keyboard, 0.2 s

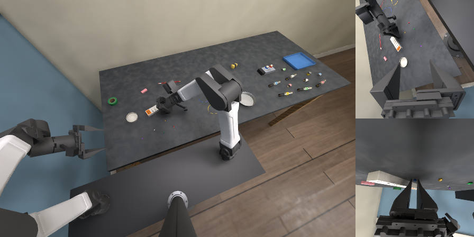R -100 675 410, -73 68 -5, 6 -1 -100, 13. L -312 492 169, 55 72 42, 2 49 -87, 75. Camera 688, 0 88 48, 100 0 0

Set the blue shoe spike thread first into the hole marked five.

R> w1 x8
